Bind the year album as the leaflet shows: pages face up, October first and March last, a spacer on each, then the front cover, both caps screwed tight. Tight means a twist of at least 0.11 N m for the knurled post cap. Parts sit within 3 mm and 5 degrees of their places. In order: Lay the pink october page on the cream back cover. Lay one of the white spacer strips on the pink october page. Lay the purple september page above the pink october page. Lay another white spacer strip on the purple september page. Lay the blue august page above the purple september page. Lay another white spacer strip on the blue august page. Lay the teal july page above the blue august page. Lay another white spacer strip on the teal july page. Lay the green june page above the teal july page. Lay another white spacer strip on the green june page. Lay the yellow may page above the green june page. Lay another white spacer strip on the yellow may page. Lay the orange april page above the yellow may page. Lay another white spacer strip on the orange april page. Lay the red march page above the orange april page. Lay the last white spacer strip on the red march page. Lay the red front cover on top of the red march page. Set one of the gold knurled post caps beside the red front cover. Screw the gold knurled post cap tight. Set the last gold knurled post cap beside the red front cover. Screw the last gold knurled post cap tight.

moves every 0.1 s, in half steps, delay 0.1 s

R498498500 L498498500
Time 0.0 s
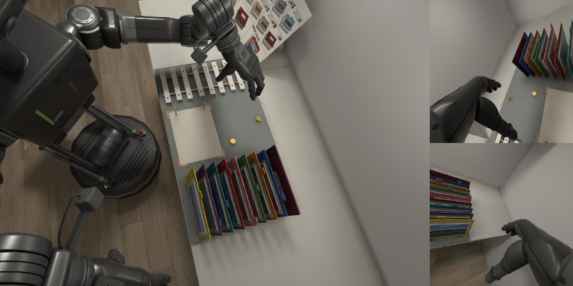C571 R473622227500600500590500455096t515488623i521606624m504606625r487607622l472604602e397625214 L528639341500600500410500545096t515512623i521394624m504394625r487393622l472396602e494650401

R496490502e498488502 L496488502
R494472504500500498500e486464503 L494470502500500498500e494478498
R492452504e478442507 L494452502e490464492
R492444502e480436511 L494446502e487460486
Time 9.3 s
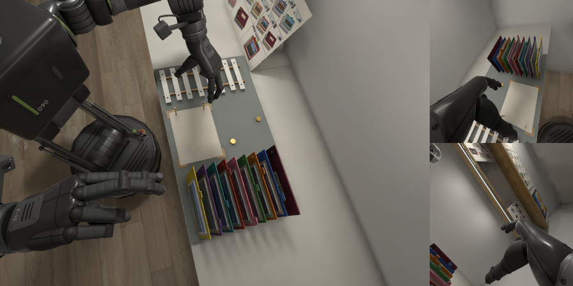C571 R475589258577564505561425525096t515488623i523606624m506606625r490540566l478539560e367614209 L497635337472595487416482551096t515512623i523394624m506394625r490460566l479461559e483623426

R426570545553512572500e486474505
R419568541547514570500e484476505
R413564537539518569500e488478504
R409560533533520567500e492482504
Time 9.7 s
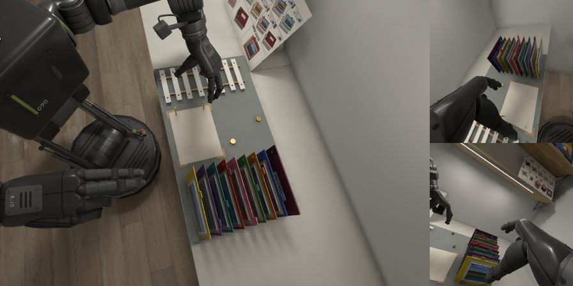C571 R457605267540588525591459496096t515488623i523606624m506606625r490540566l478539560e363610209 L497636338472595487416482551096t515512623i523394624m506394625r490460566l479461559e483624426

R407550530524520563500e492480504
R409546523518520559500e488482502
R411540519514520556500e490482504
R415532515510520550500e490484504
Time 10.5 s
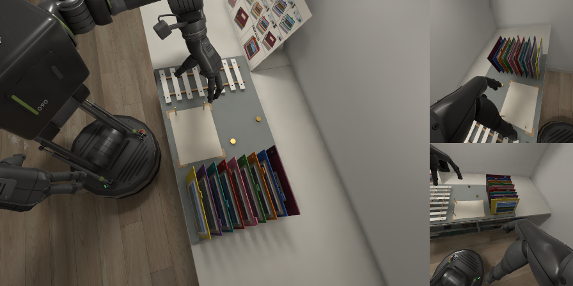C571 R421621274484591539589530467096t515488623i523606624m506606625r490540566l478539560e358604211 L497635338472595487416483551096t515512623i523394624m506394625r490460566l479461559e483623426

R450510500497510524500
R458506500497510520500
R468504499497508516500
R476504501496504512500
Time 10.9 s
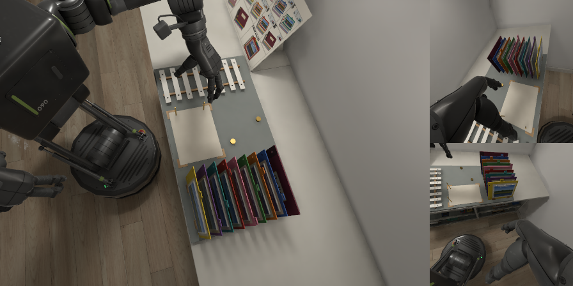C571 R412623274474588539581542459096t515488623i523606624m506606625r490540566l478539560e357603211 L497635338472595487416482551096t515512623i523394624m506394625r490460566l479461559e483623426

R488502500
R494500500500500502500
R498498500
hold
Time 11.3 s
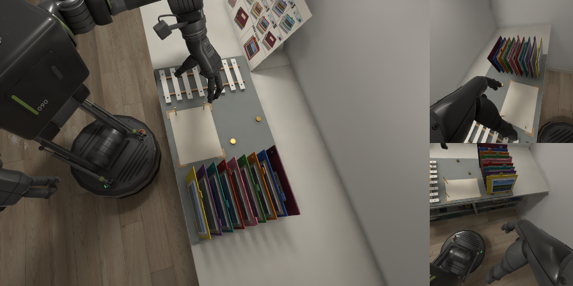C571 R410623274472588539580544459096t515488623i523606624m506606625r490540566l478539560e357603211 L497635338472595487416483551096t515512623i523394624m506394625r490460566l479461559e483623426

hold
hold
hold
R498496502
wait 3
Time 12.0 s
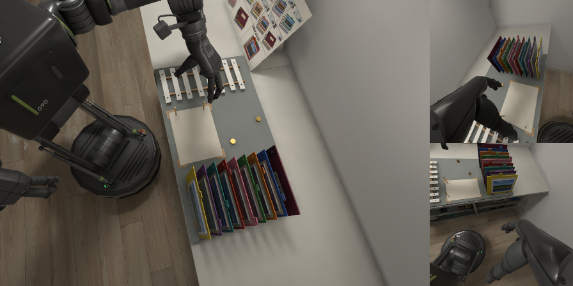C571 R410623274472588539580544459096t515488623i523606624m506606625r490540566l478539560e357603211 L497635338472595487416483551096t515512623i523394624m506394625r490460566l479461559e483623426

B502497504
B509490514
B518479529
B528469543
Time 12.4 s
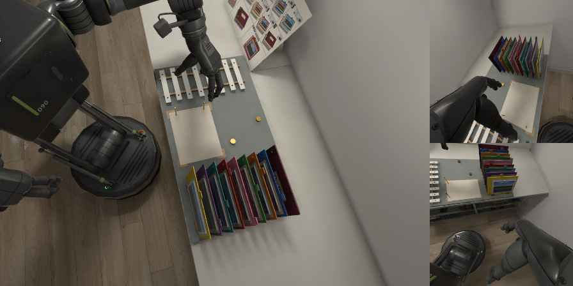C571 R414622272470588537582543462096t515488623i523606624m506606625r490540566l478539560e364603205 L498635339473595485414483548096t515512623i523394624m506394625r490460566l479461559e481623425

B535461555
B540456562
B542454566
B542455565
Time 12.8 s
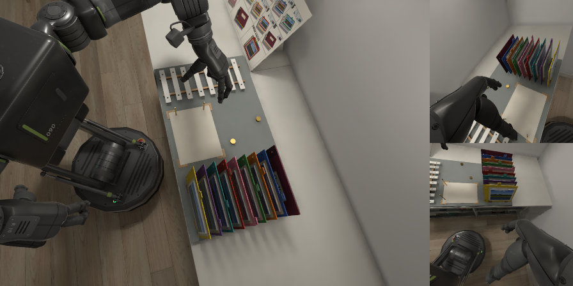C571 R433623255464588532587544477096t515488623i523606624m506606625r490540566l478539560e395603183 L505635336476595481407483533096t515512623i523394624m506394625r490460566l479461559e473623419

B538459560
B532466549
B523474537
B514484522
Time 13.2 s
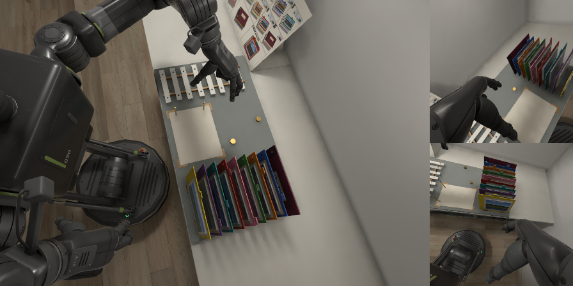C571 R453623245460587527589544490096t515488623i523606624m506606625r490540566l478539560e425602168 L512636335478595478403482518096t515512623i523394624m506394625r490460566l479461559e467623414

hold
hold
hold
hold
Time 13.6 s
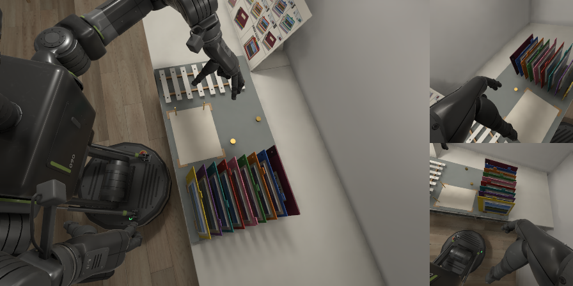C571 R453622246460588525590544491096t515488623i523606624m506606625r490540566l478539560e428602167 L511635337479595477403483517096t515512623i523394624m506394625r490460566l479461559e466623414

hold
hold
hold
hold
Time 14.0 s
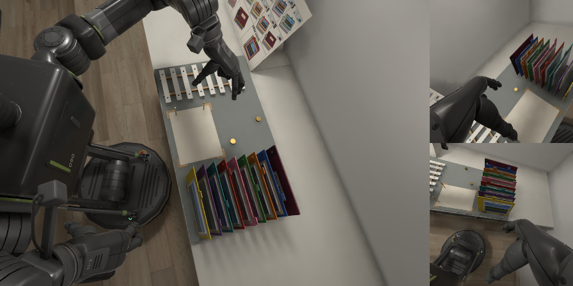C571 R454623245459588526589544491096t515488623i523606624m506606625r490540566l478539560e428603167 L512635336479595478403482517096t515512623i523394624m506394625r490460566l479461559e466623413

L500498494t500498500i500505501m500502500
L503500486498498498500t500493501i500510501m500507500
L509500472496494498500t500488501i500514501m500512500
L512502459492492496500t500486501i501512500m500512500
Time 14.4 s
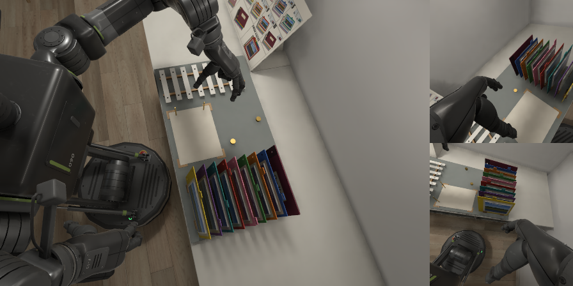C571 R454623245460588526589544491096t515488623i523606624m506606625r490540566l478539560e428603167 L513636333480595476403483516087t515505624i523405626m506401625r490460566l479461559e468624412

L516502447492492494500t500488500i501511500m500512500
L518504443490492494500t500489500i500511500m500512500
L520502439490490494500t500487500i500512500m500512500
L520504437490490494500t500488500i500512500m500512500
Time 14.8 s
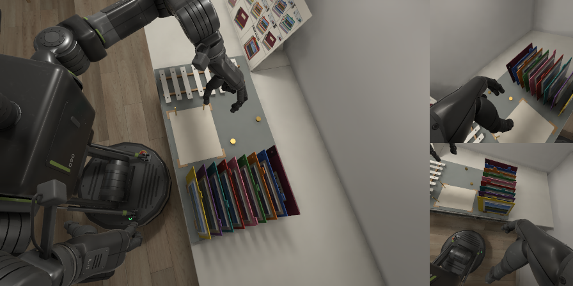C571 R454623245460588526589544491096t515488623i523606624m506606625r490540566l478539560e428603167 L517637322485594469401488511055t515489624i524421626m506417625r490460566l479461559e474624405

L520504437490490494500t500490500i500512500m500512500
L520504439490490494500t500491500i500513500m500512500
L520502439488490494500t500491500i500506500m500512500
L520502439488490494500t500490500i500507500m500507500e525498461
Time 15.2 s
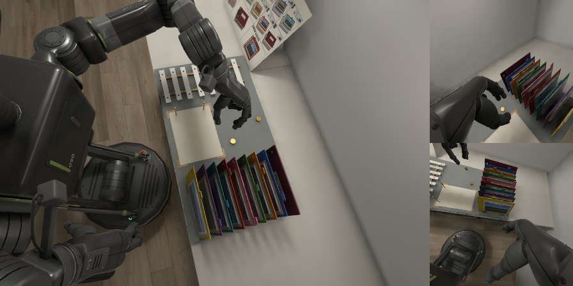C571 R454623245459588526589544491096t515488623i523606624m506606625r490540566l478539560e428603167 L521637308491592461400492504027t515476625i524435626m506433626r490460566l479461559e480626397

L520504439490490494500t500491500m500505500e524500459
L520502439490490494500t500496500m500504500e526504453
L518504437490490494500t500498499i499502499m500502499e524506455
L518502439490488494500t500498500i500500499m500501500
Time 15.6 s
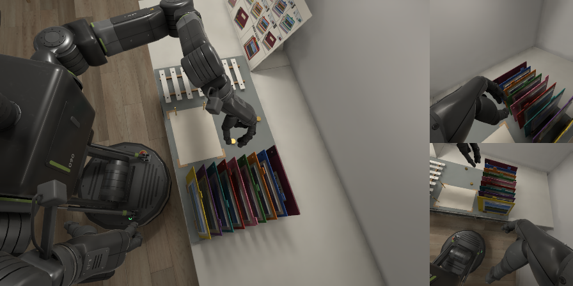C571 R454623245459588526589544491096t515488623i523606624m506606625r490540566l478539560e428603167 L526639295496589454400495498014t515469624i524440626m506439625r490460566l479461559e485626388

L518502439490488494500t500499500i500499500
L520504439488490494500
L520504439488490494500
L520504439490490494500
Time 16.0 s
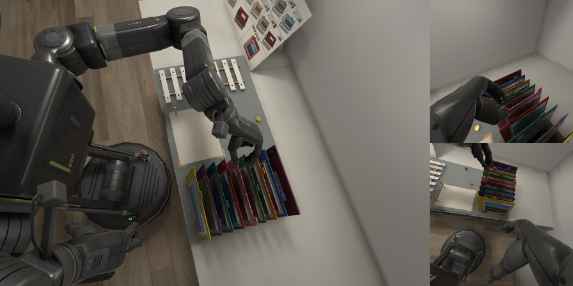C571 R454623245459588526589544491096t515488623i523606624m506606625r490540566l478539560e428603167 L531640282503585448400498491014t515467624i524439626m506439626r490460566l479461559e489628378

L518502439490490494500
L518502439490490494500
L518504441490490494500
L518504441490490494500e510504446
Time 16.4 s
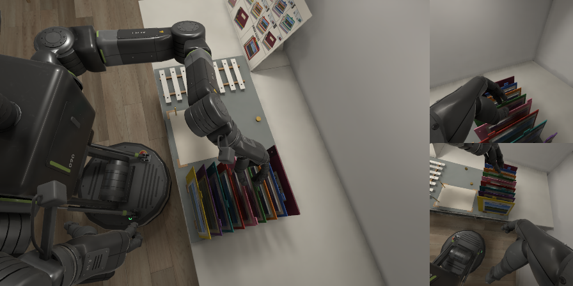C571 R454623245459588526589544491096t515488623i523606624m506606625r490540566l478539560e428603167 L535640269510581442401500484014t515467624i524439626m506439626r490460566l479461559e492629366

L520504439488490494500e508504446
L520504439488490492500e506504444
L516510443492490494500
L514514445492492496500
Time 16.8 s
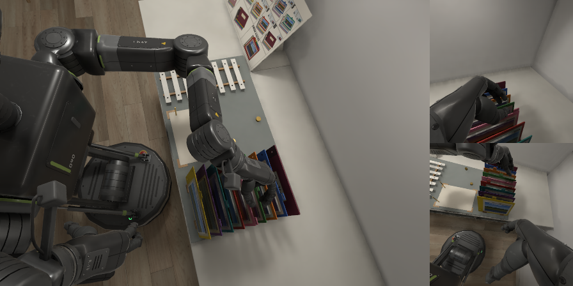C571 R454623245460588526589544491096t515488623i523606624m506606625r490540566l478539560e428603167 L540642256517577438403503477014t515467624i524439626m506439626r490460566l479461559e493630355

L510518454494494496500
L507522462
L501518474498498498500
L499514486
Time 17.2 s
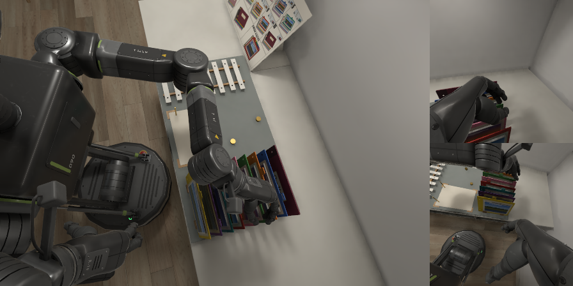C571 R454623245459588526589544491096t515488623i523606624m506606625r490540566l478539560e428603167 L542646247519575436403503474014t515467624i524439626m506439626r490460566l479461559e493633347

hold
L498500500
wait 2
L498502502
L496506502
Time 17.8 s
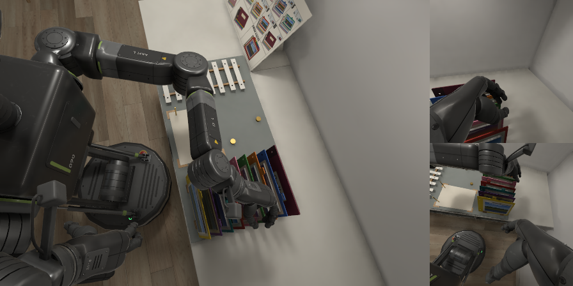C571 R454623245459588526589544491096t515488623i523606624m506606625r490540566l478539560e428602167 L542647246520574436403503474014t515467624i524439626m506439626r490460566l479461559e493634346

L496512502
L494516504
L494520504
L494518502
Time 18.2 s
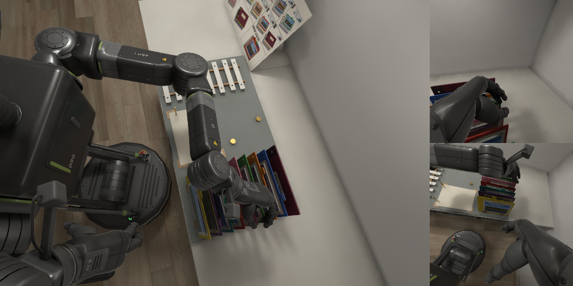C571 R454623245459588526589544491096t515488623i523606624m506606625r490540566l478539560e428603167 L541651247520574436403503474014t515467624i524439626m506439626r490460566l479461559e493636347

L494514502500500502500
L494510504498500504500e500500502
L494506504498500506500
L494500506496500508500
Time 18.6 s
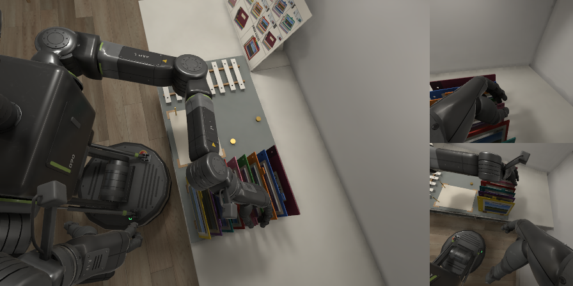C571 R454623245460588526589544491096t515488623i523606624m506606625r490540566l478539560e428602167 L540654247518574436403501474014t515467624i524439626m506439626r490460566l479461559e493637347

L494500506496500508500
L494500506498500508500
L494500504498500508500
L494498504498500510500
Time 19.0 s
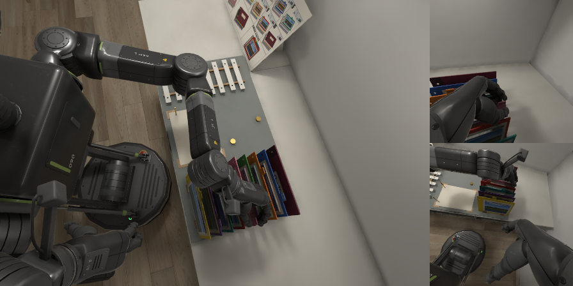C571 R454623245459588526589544491096t515488623i523606624m506606625r490540566l478539560e428602167 L539655247514574435404495474014t515467624i524439626m506439626r490460566l479461559e493637348

L492500504496500510500
L494500504496500508500
L494500504498500506500
L496498504500500504500
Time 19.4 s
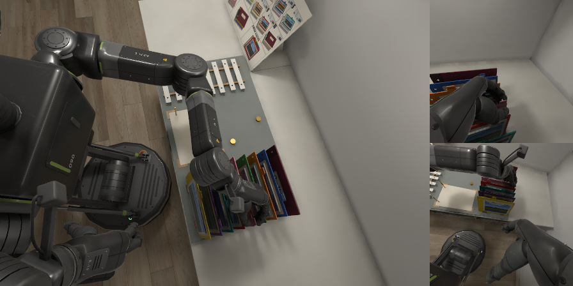C571 R454623245459588526589544491096t515488623i523606624m506606625r490540566l478539560e428602167 L538655248509574433404489474014t515467624i524439626m506439626r490460566l479461559e492638348

hold
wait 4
L498496504
hold
hold
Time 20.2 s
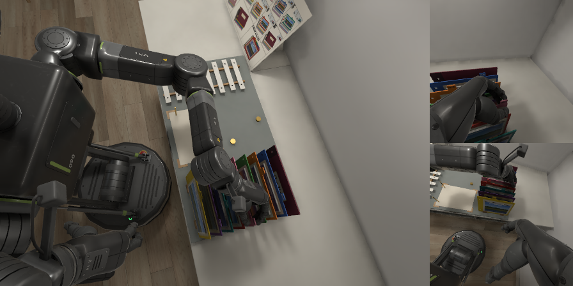C571 R454623245459588526589544491096t515488623i523606624m506606625r490540566l478539560e428602167 L538655248508574433404487474014t515467624i524439626m506439626r490460566l479461559e493638349

hold
L500498502t500495500i500505500m501505500
hold
L502498504t500495500i500506500m500506500
L502498504t500495500i500506500m500506500
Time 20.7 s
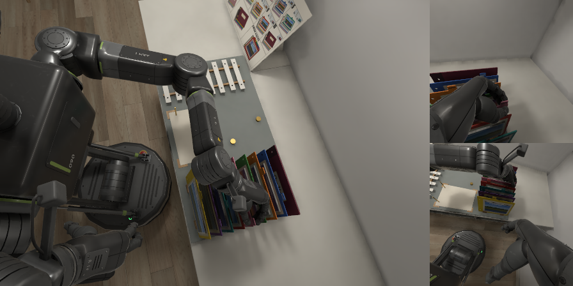C571 R454623245459588526589544491096t515488623i523606624m506606625r490540566l478539560e428602167 L538655248508574433404487474006t515463624i524443626m507443626r490460566l479461559e493638349

Lt500496500i500501499m500500499
L500498502t500495500m500499499
Lt500494498i499505498m499505498r500500499
L498498502t501489495i498510497m499509497r500500497l500500498
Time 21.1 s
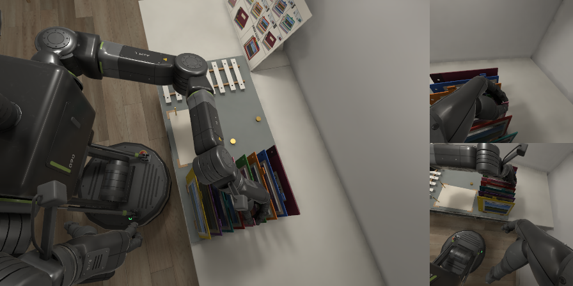C571 R454623245459588526589544491096t515488623i523606624m506606625r490540566l478539560e428602167 L539655249508574433404487474000t515459625i524444625m507444625r490460566l479461559e493638349

Lt502484492i497513496m499512495
L498496502i498510497m499509496r500500497l501500497
L498488502t502483493r500500497
L498478504r500500497l501499498
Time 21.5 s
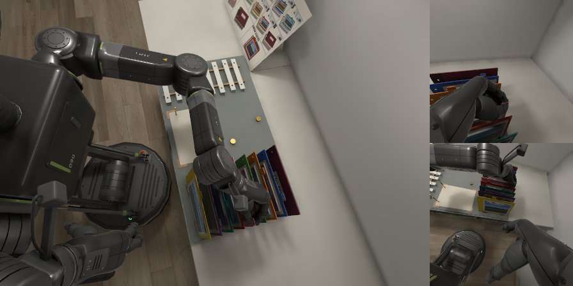C571 R454623245459588526589544491096t515488623i523606624m506606625r490540566l478539560e428602167 L539655248508574433404487474000t515460624i524448625m506448625r490460563l479461556e493638349

L500460508498500500500t502482493r500500497l500500498
L501444514
L497446532r500499497l500500498e503470522
L492450552
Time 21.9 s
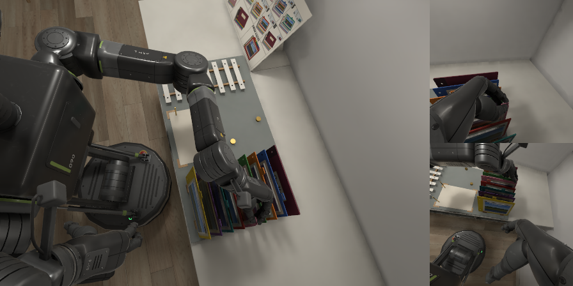C571 R454623245460588526589544491096t515488623i523606624m506606625r490540566l478539560e428602167 L539647250508573433404487474000t515460624i524449625m505448625r490460560l479460554e493634350

L485458579
L478470597r500499498l500499498
L474476609e488500597
L472482613e480500601
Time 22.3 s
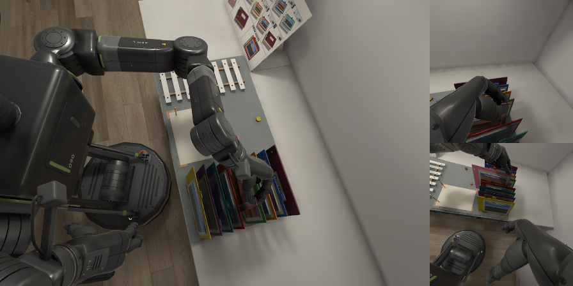C571 R454623245459588526589544491096t515488623i523606624m506606625r490540566l478539560e428602167 L536640266508573433404487474000t515460624i524449625m505447625r490459557l478459552e492632367

L470480613i497507497r499499499l500499499e474500601
L470482613e466502599
L472484611500502502500e460502598
L476484603500502506500
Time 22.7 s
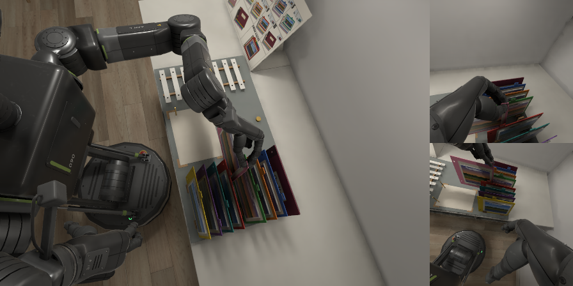C571 R454623245459588526589544491096t515488623i523606624m506606625r490540566l478539560e428603167 L530636289509573433404487474000t515460624i523448625m505447625r490458556l478458551e485633387

L483488585500500512500
L495488566499500518500
L508494542497498526500
L517498525495498534500
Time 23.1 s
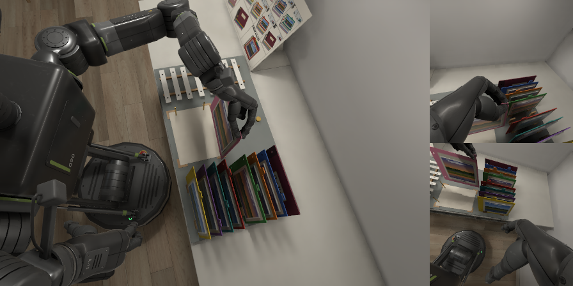C571 R454623245460588526589544491096t515488623i523606624m506606625r490540566l478539560e428603167 L528634305502573432406478474000t514460624i523448625m505447625r490458556l478458551e480632397

L519502513493498538500
L520506509494498540500
L518512505493498538500m500509495r500499500
L514518507495498538500
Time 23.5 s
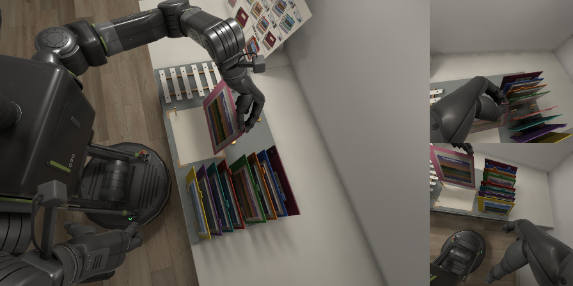C571 R454623245459588526589544491096t515488623i523606624m506606625r490540566l478539560e428603167 L532635308483568429416452474000t514460624i523448625m505447625r490458556l478458551e482632393

L510526508496498540500
L510530508494498540500
L508532506493498538500
L504536506493498538500
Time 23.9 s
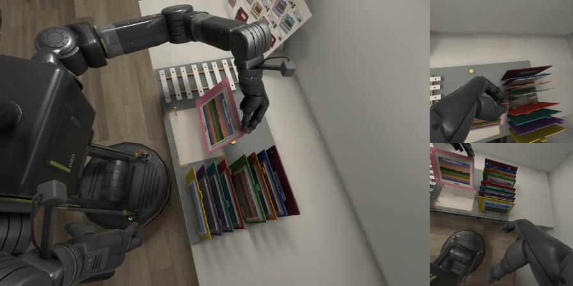C571 R454623245460588526589544491096t515488623i523606624m506606625r490540566l478539560e428603167 L534641309467558425433430476000t514460624i523449625m506447626r490457556l478458551e485634388

L500540506495498538500
L496542506496496540500
L492544504494496540500e503516486
L490548504493498538500i499506497m499511494
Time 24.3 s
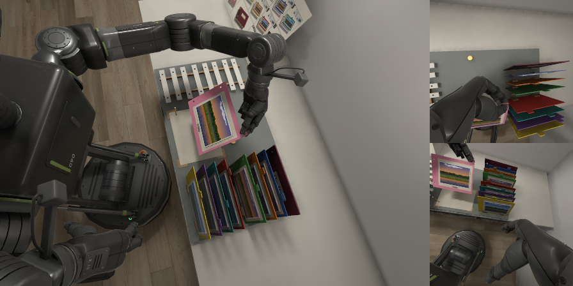C571 R454623245460588526589544491096t515488623i523606624m506606625r490540566l478539560e428603167 L533649310454543423456413478000t514460624i523449625m506447626r490457556l478458551e486638385

L486550505493498538500
L482554505494498540500
L478556503494498540500
L474558503495498538500
